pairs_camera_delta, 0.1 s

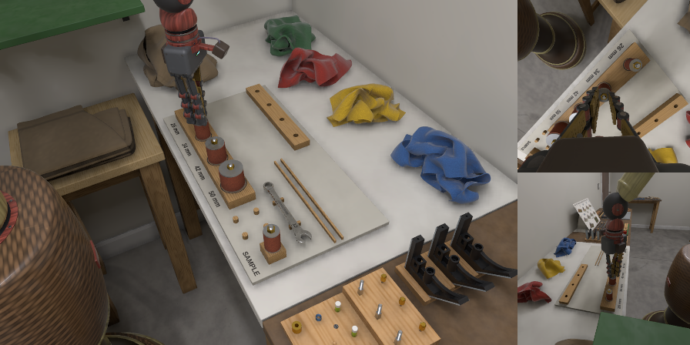R -134 -134 1026, 8 72 69, 30 -68 67, 20. Base. Camera 705, -7 -72 -69

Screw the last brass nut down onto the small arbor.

position x=+0 y=+0 z=+0 rotation rx=-1.2 ry=-10.5 rz=-10.0 grip=-10 | base forward=+0 left=+0 turn_left=+0.0
